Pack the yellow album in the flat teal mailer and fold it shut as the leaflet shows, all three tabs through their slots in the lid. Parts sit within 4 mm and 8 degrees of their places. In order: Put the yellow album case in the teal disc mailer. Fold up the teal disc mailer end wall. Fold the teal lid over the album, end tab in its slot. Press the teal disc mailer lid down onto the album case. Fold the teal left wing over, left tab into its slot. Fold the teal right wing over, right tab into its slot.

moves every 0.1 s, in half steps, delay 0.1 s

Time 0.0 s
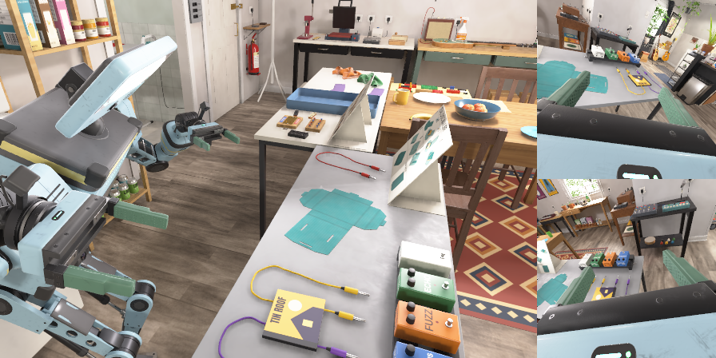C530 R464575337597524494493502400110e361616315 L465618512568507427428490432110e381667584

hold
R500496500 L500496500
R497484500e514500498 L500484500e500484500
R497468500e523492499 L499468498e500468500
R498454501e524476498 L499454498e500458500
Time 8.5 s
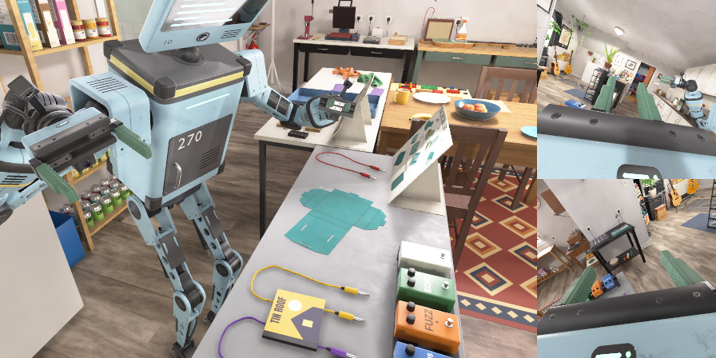C530 R450558356578517440438518424104e352602397 L550577490489461409404480520034e527628606

R564572514518494485500 L503446513428518523500e446606360
R564574517520494486500 L501452510431514529500e432592346
R559572518522494489500 L498458504434510534500
R558570519523496494500 L493466495441506539500
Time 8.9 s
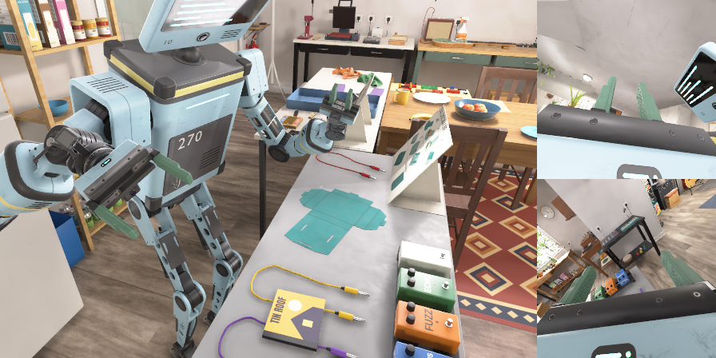C530 R464574360583516446444536425104e353606398 L551565493491419442412479543034e515650577

R558572519524496498500e522490482 L488488476456498550500
R555572522527498501500e526486478 L484510459473494559500
R553572523528500505500e529480473 L481538446499492555500
R552572525528500508500e538490474 L480562436525492549500
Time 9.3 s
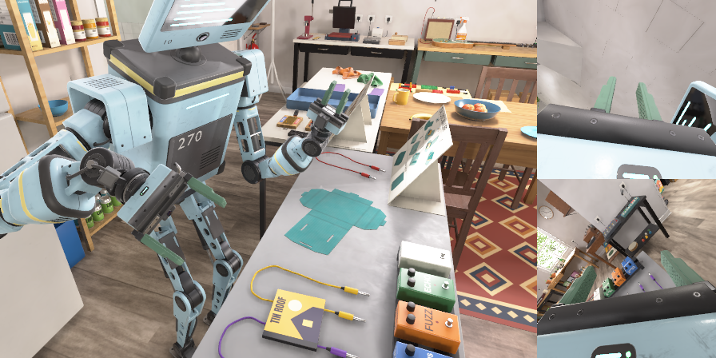C530 R476590364584525452446551433104e357604394 L548564486526410466423460549034e490659547

R550574526527500514500e555520478 L485582432545496541500
R550576529528502518500e572546484 L488592432555500535500
R550580532528504524500e585554489 L489600434563504528500
R548582536526504528500e590552493 L492604437565506524500
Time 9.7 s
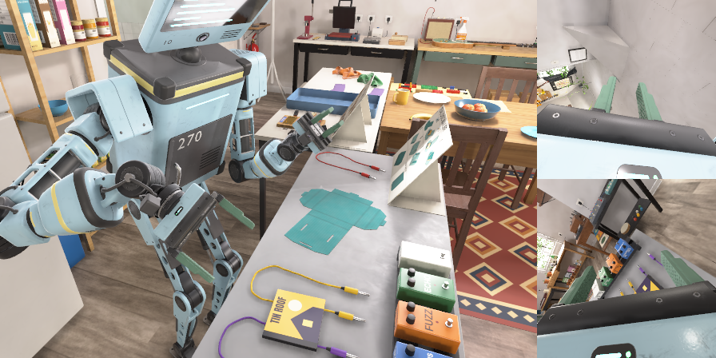C530 R488608370578547458437557447104e374611389 L544584470551442437440423522034e480661556

R546582537523506530500 L494608443565510522500
R542582535518508532500 L495610444567512517500
R541578534514508533500 L496608449567514515500e614466540
R540580532511510532500 L496610451567516515500e608460520
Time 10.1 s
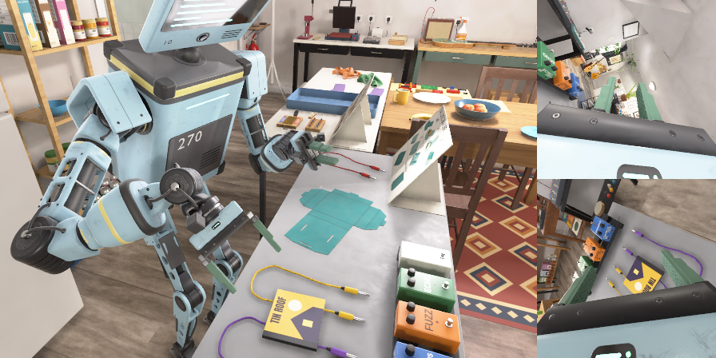C530 R497623376565566462424550458104e389618388 L543605460551480417450414490034e496659567

R538580530506510532500 L496610454567518515500e606454503
R537582529501510533500e584516516 L500612459567518515500e599450485
R537580529498510533500 L499610462566520513500e587450470
R536578527494510531500 L499608464566522513500e574452457
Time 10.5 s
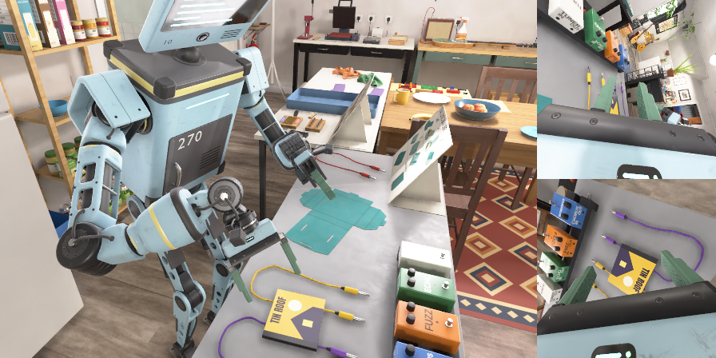C530 R506643383541582460410528467104e413624392 L542632449538533414455425452034e521648565

R536580527490510529500 L500608466566524513500e560454444
R537578526486510527500 L500606469564524512500e550456432
R534570522486508524500 L499594474559524511500e536460431
R528560518487506519500 L501582479550522510500
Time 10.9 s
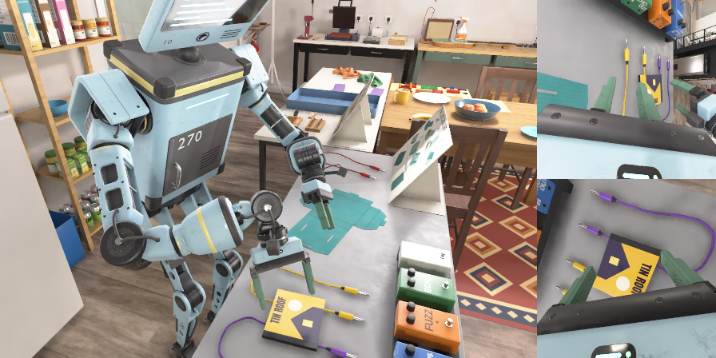C530 R514659388522585452405509471104e425627398 L542653442523568431450447431034e530641556

R517536512491504510500 L500550487532514507500
R506516508497500505500
R501500502
R500500500500500500500 L500500500
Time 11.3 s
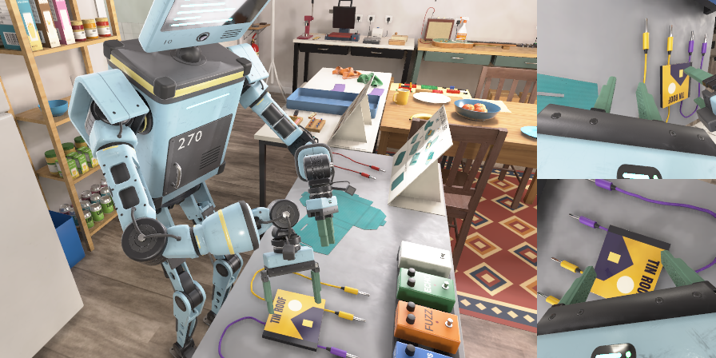C530 R517665390514584447404500473104e434628404 L542661440515582444445459427034e533636546

hold
hold
hold
R507524499
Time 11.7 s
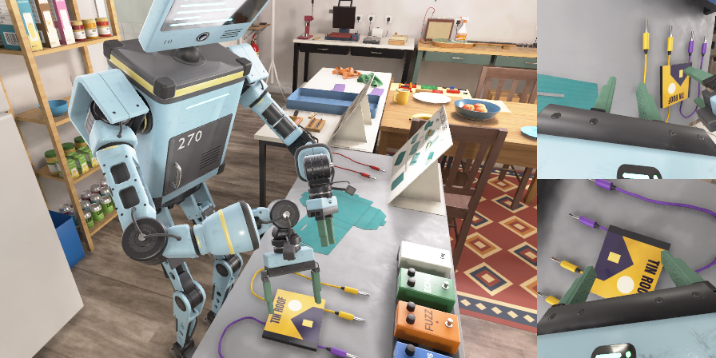C530 R517665390514584447404500474104e434628404 L542662440515581444446459427034e533636546

R513548500
R508546501 L500500500
R503528500
R500516500
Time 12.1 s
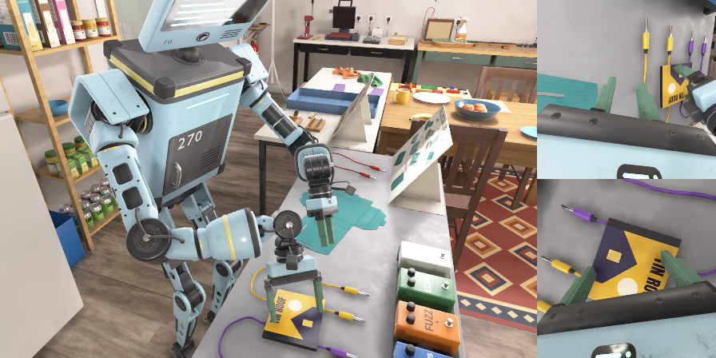C530 R519673390514584447404500474103e435630406 L542662440515581444446459427034e533636546

R498512501500498500500
R500512500501484502500
R501512502501468502500
R500512500501450502500
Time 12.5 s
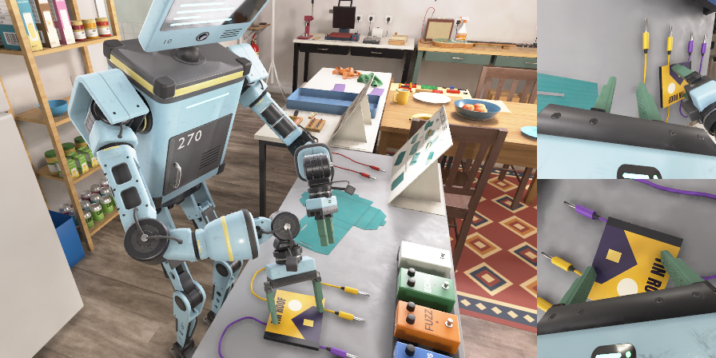C530 R519673390519583448406501467104e434630406 L542662440515581444446459427034e533636546

R501512502501438502500
R501512502501430502500
R501512504501428502500
R500512503501428502500
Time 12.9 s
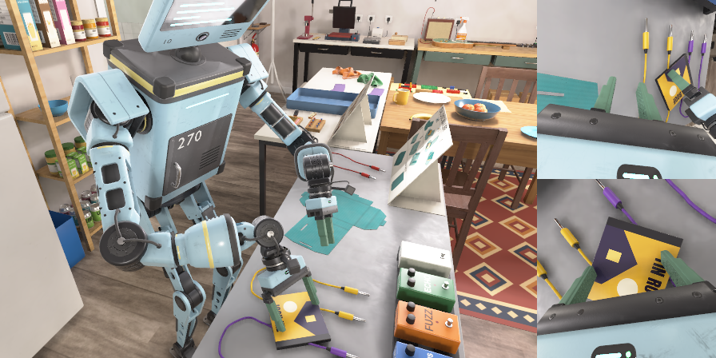C530 R520673391540583461430500429104e424628399 L542662440515581444446459427034e533636546

R500512503503428503500
R499512506503428503500
R499512506501430502500
R498512504500442500500
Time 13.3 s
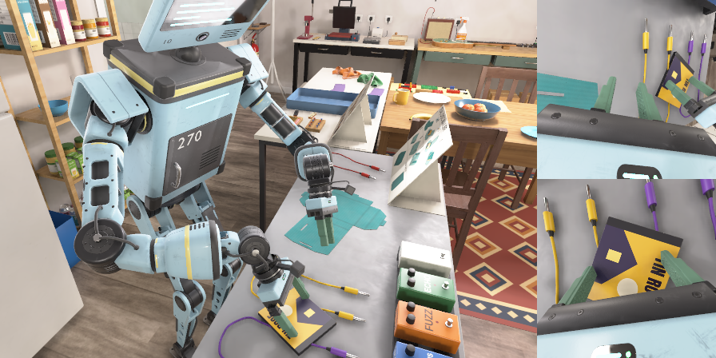C530 R521673392553584486474500403104e416622392 L542662440515581444446459427034e533636546

R497506503501458502500
R497484503500476503500
R498462501
R500462500
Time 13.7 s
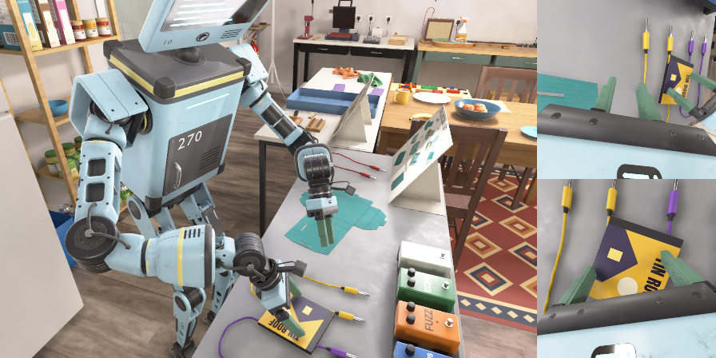C530 R520671392555584499500499400104e414618389 L542662440515581444446459427034e533636546

hold
hold
hold
R495500488510512499460
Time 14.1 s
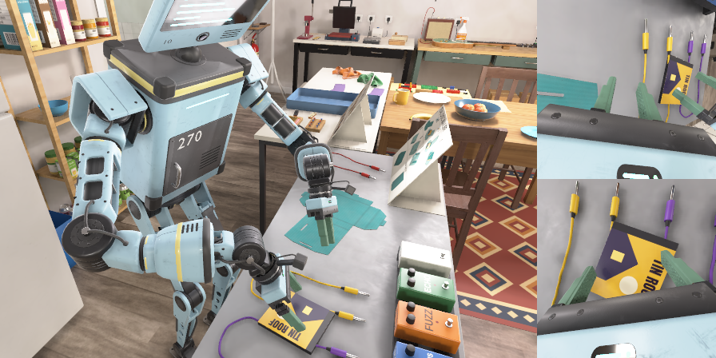C530 R520668392555584499500499400104e413616388 L542661440515581444446459427034e533636546

R486500477520524499460 L498502494
R481500471524530498460 L486506465
R483500470524530498460 L475510432500498500500
R484500469523530499469 L469514416500496500500
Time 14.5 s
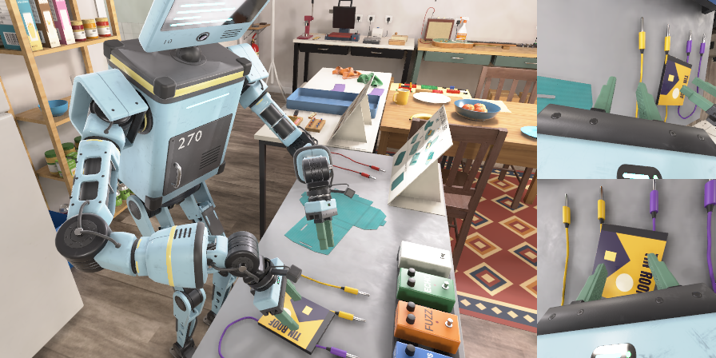C530 R517668388556583502483514402058e411616388 L540662435515581444446459427034e532636543

R484500472523530499500 L471514415500496500500
R484500474523528499500 L472514417500496500500
R483500473523528499500 L472512417500496500500
R483500470523530499500 L471514418500496500500
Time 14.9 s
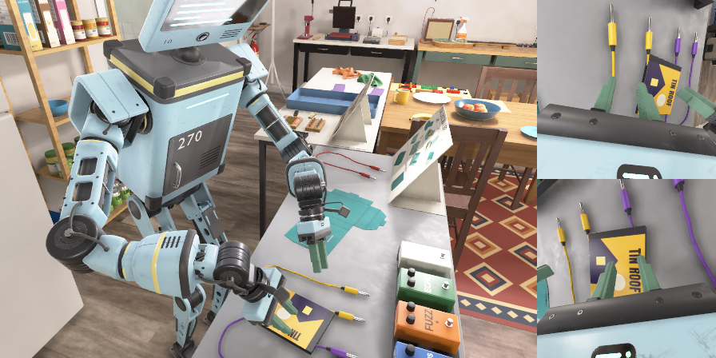C530 R513667381557582504460532414034e406616387 L533666415516582445448459425034e524632522

R483500473521528501500 L472512422499496498500
R492498484513516500500 L482508453
R498500494504506499500 L494502484
R501500502
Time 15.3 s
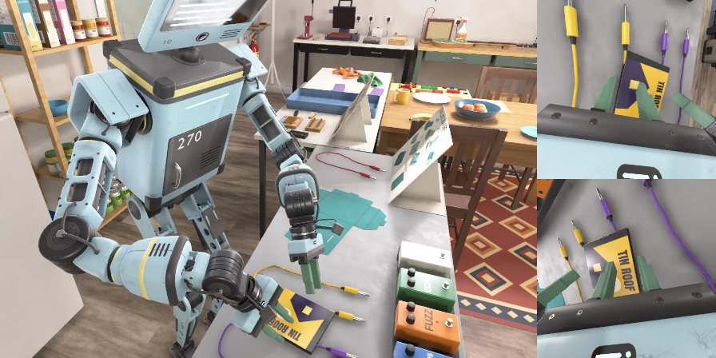C530 R511667377558581505450541424034e404616387 L529667404518582445449460424034e518628512

hold
R500502500 L499502498
R502516506 L492518491
R506528511500498500500 L486534486
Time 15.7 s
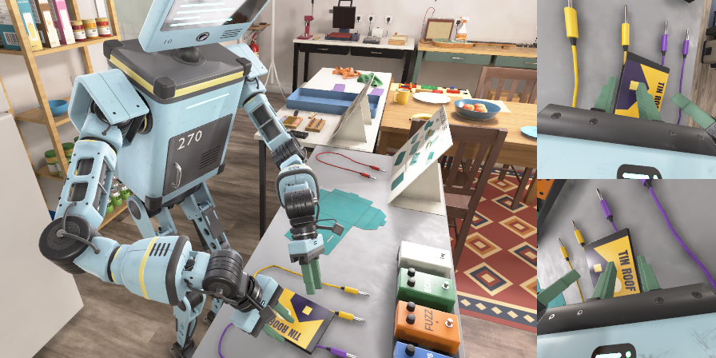C530 R511668377558581505449541424034e404617387 L528669403518581445449459424034e517628511

R507528512 L486534486500502500500
R506520511 L490524488
R507512515 L490512485
R509502514 L490502485
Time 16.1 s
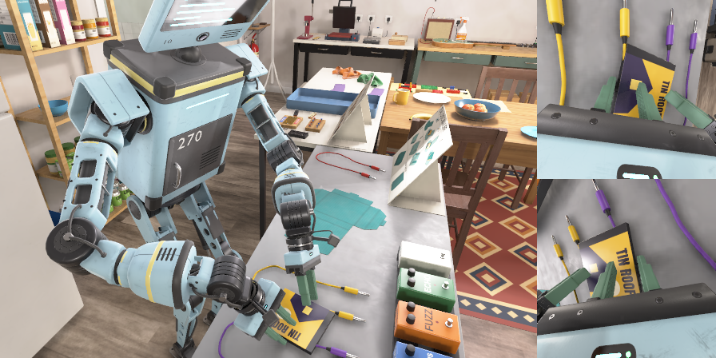C530 R513673380558581505450541424034e405619388 L526674400517581445448460424034e514628509

R506494508 L494496489
R506486508 L494488492498500501500
R505470509 L495468494
R505456509 L493454495
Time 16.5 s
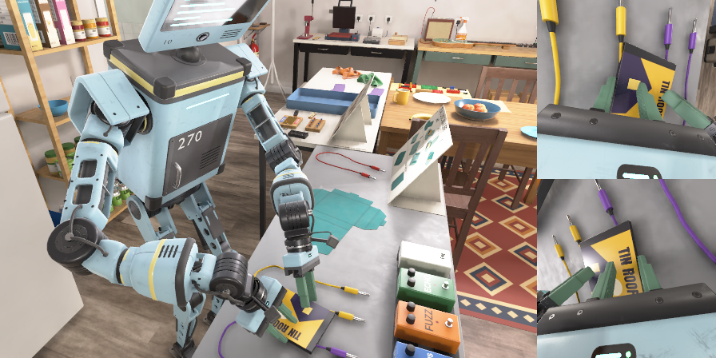C530 R513671380558582504449540424035e406619388 L526673399518582446449460424035e513627507

R504468507 L493464495
R504488507
hold
hold
hold
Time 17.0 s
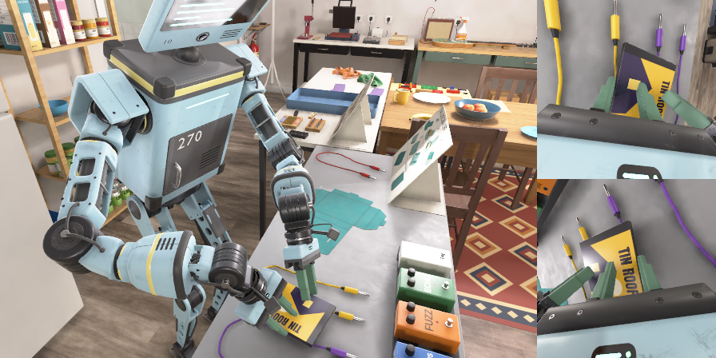C530 R513666380558582504449540423035e405617387 L526668400518582445449460424035e515626507

hold
B498504500
B495509500
L495494497 B492515500
B489521500
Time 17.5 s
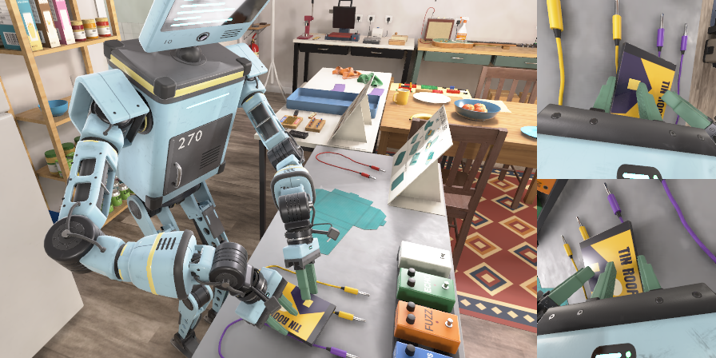C530 R513666383558582504449540424035e406617391 L526668402518582446449461424035e515626511

B487526500
B485530500
B484533500
R505498509 B482534500
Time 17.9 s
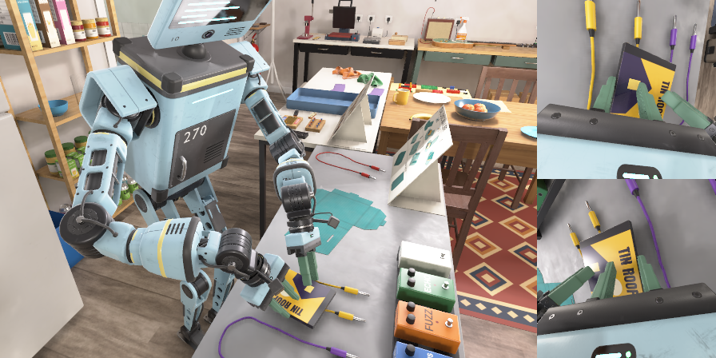C530 R515666394558582504449540423035e407617401 L528668413518582445449461424035e517626520

B482535500
B482536500
B482535500
B483533500
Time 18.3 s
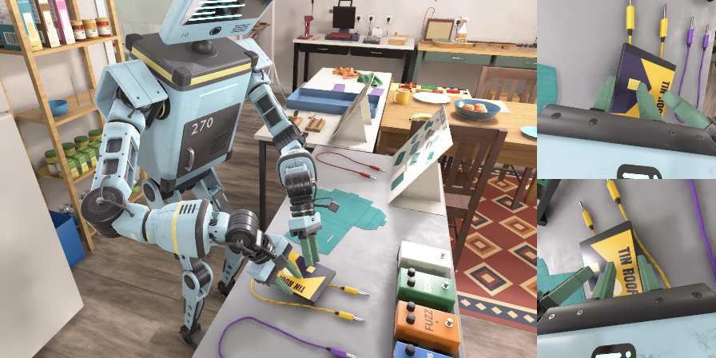C530 R518666411558582504449540423035e410617418 L531667430518582445449460424035e520626537

B485530500
B487526500
B489522500
B491517500
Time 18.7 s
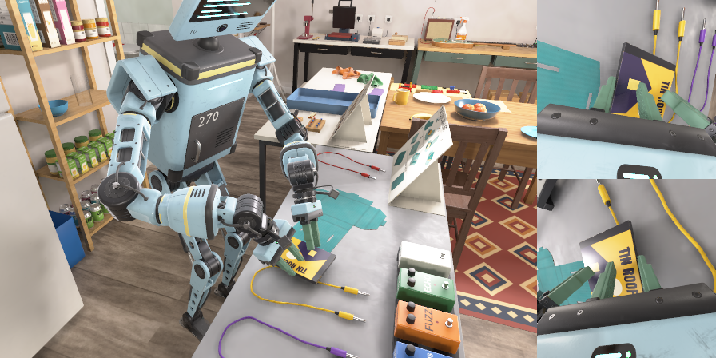C530 R521666426558582504449540423035e413617433 L533667445518582445449460424035e522626552

B494511500
B497505500
hold
hold
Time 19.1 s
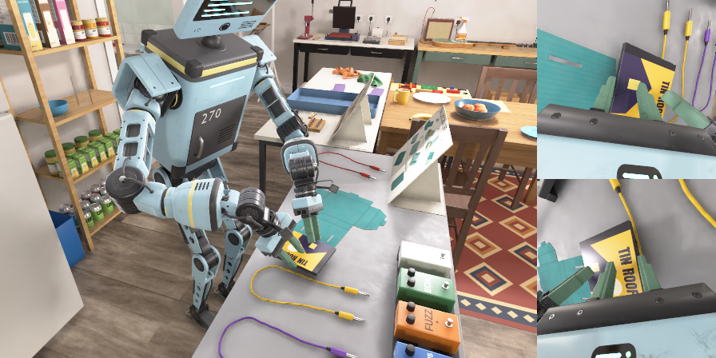C530 R522666432558582504449539423035e414617439 L534667451518582445449460424035e523626558

hold
hold
hold
R516498526 L505496512
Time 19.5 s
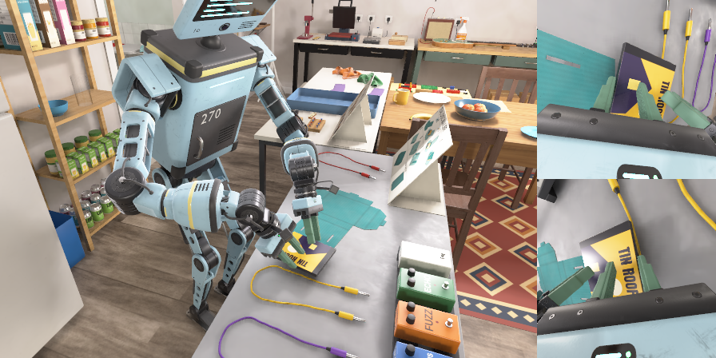C530 R521666431558582504449540423035e414617438 L534667451518582445449460424035e523626558

R528500547502500499500 L518498534
R544498575 L534500560497502503500
R553498591 L546498577497504503500
R559498599502500499500 L551498583
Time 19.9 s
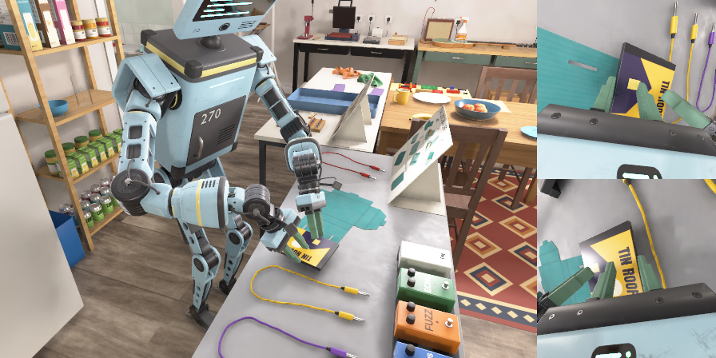C530 R528666441557582504449539424035e421620441 L540668461518582445449460424035e531631570

R559498599 L549500584
R558498600503502497500 L550500586498504501500
R556500602 L550500586
R558500600 L550500586
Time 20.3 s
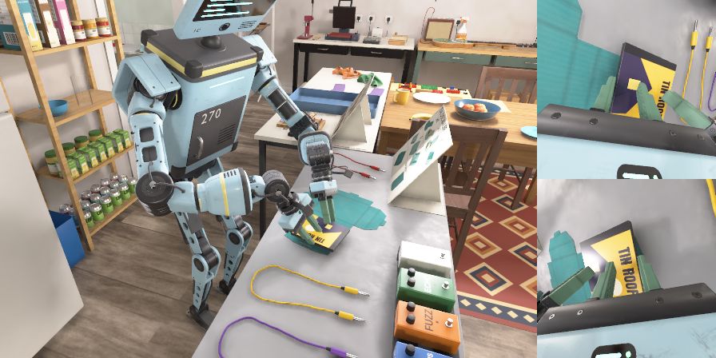C530 R538666458557582503448539424035e430623445 L551668477517582445448460425035e538634584

R558498600502500499500 L549500584497504503500
R556496599 L549500584
R558498600502502499500 L550500586e516498585
R556498599 L549498584e512494583
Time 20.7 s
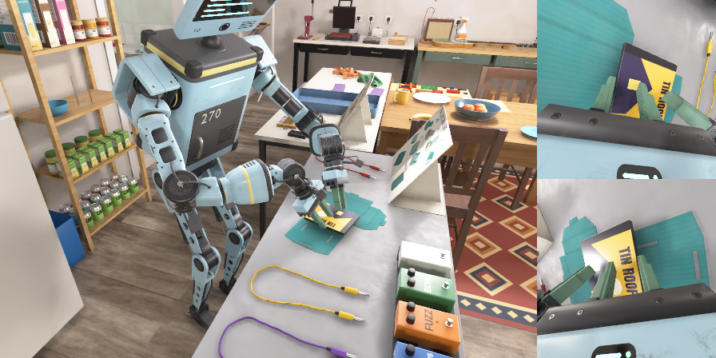C530 R549666478557582502447539425035e444626454 L563669496516582445447460425035e545634603

R554498596 L547498581496504501500e511488579
R547496581503500497500 L539498566
R534498560 L526498546
R519498536 L511498522498502501500
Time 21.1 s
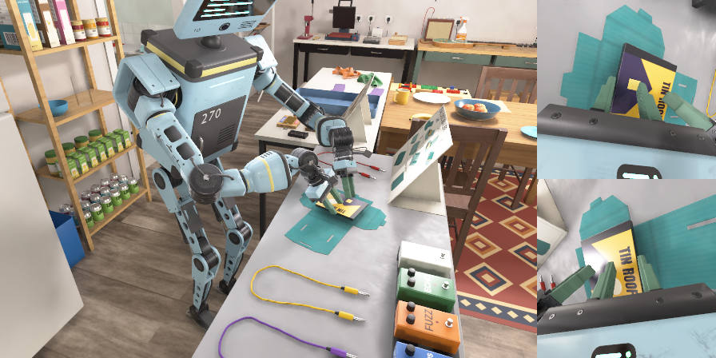C530 R561667497557582502446539426035e459627468 L575670515516581444446460426035e547631621

hold
hold
hold
R501506507 L491502495498500501500
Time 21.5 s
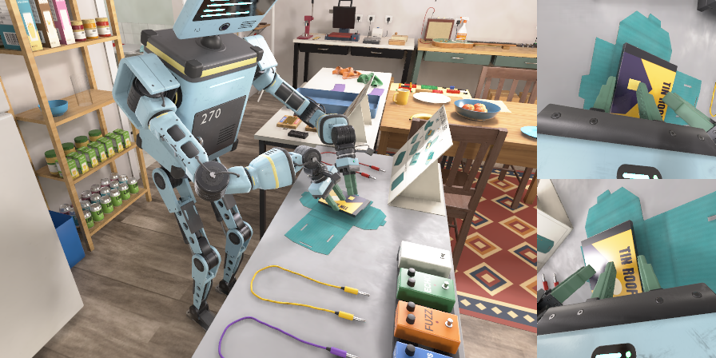C530 R562667499557582502446539426035e460627469 L576670517515582444446460426035e548631622

R498516507502496499500 L486506493498498501500
R495520504 L484508493
R497518505503496497500 L484506493497498503500
R498516507 L488508495
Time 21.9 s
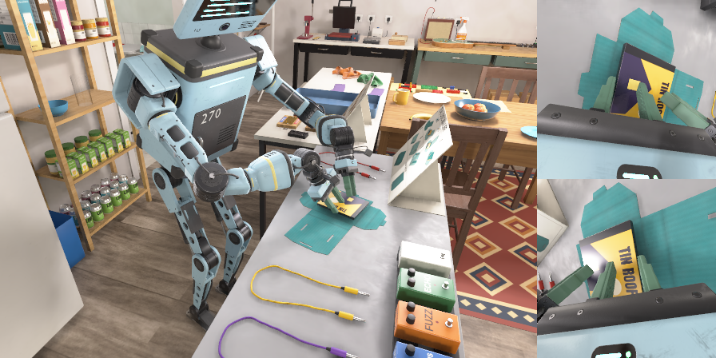C530 R561670499557582502446539425035e459628469 L575671517516582445447461425035e547632622

R502512509 L492510494
R504508507 L495508494
L495504497
R497502500 L498498501
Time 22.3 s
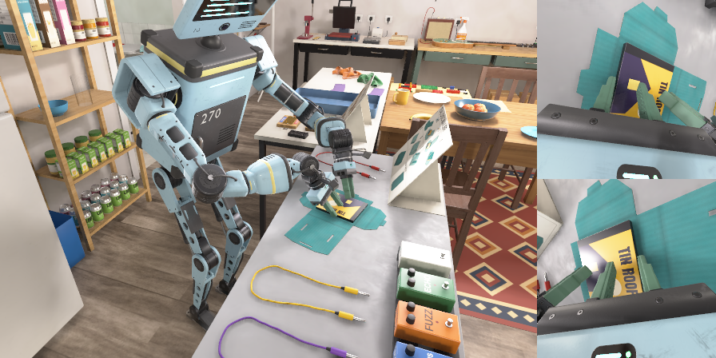C530 R561672499557582503447539425035e458629469 L574673518517582445448460425035e546633623

R491496492 L505492509
R488476486 L512472514
R490460485 L510458515
R495470491 L506470511
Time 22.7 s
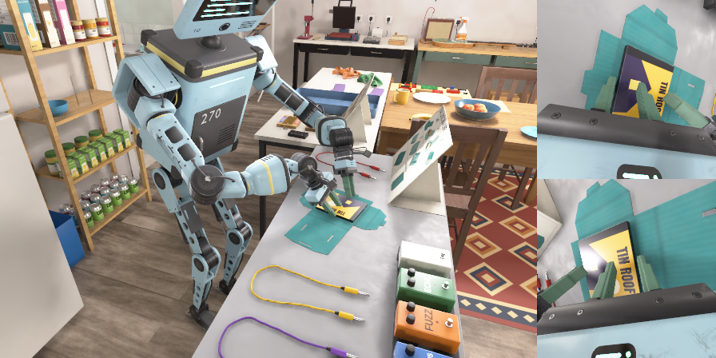C530 R559669497558581504448540425034e456628465 L576670520516581444447459425034e548630625

R497490497
hold
hold
hold
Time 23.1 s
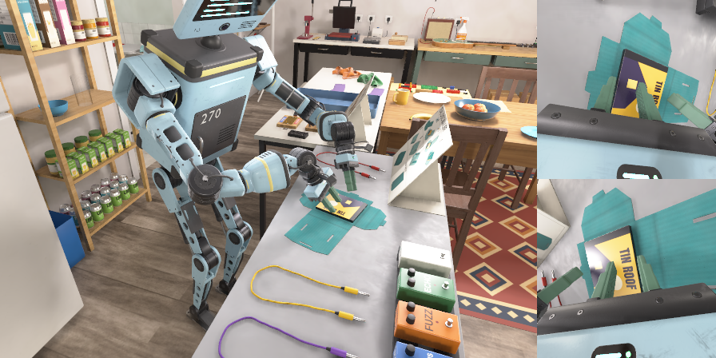C530 R559667496558582504448541425034e456628465 L576667520516581444447459425034e548630626

hold
R496506493487502503540 L511508519520506502500
R493510488477504506540 L523518540539510506500
R493512488472504507540 L530518548546512508500
R491514486472504507540 L525520549547512510500
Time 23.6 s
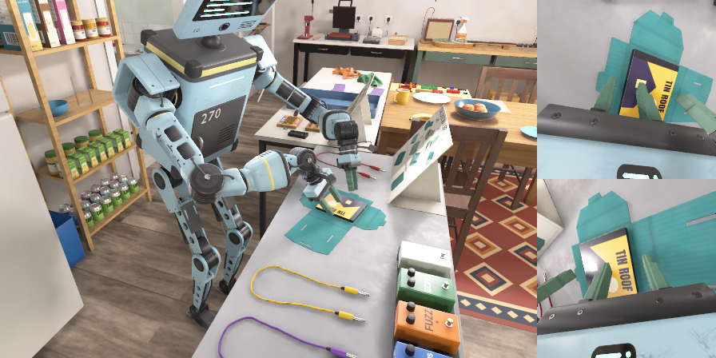C530 R558668495556583496446533422057e457627465 L579669525513589456445469422034e551627623

R491512486472506507532 L526518546547514510500
R491510486475506508500 L525518542546514508500
R495504494484504506500 L524516538545514507500
R499504498 L520516530541512505500
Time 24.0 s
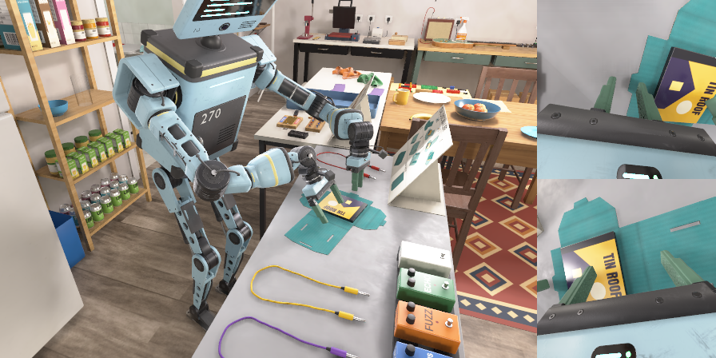C530 R556670492551583477442514420103e460626468 L585674535504599488439493421034e555621614

R500512500 L511520517528508503500
R500522500 L504524507517504499500
R498526501 L501516502
R500524500
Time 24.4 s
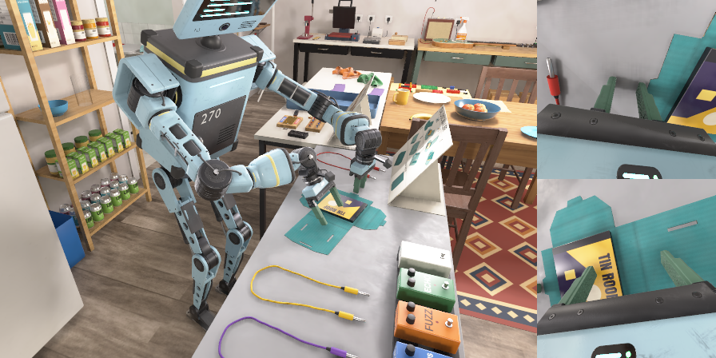C530 R556673492549583475441511420103e461626469 L588678539502599511434509426033e556618604

R500518500
L500508500
hold
hold
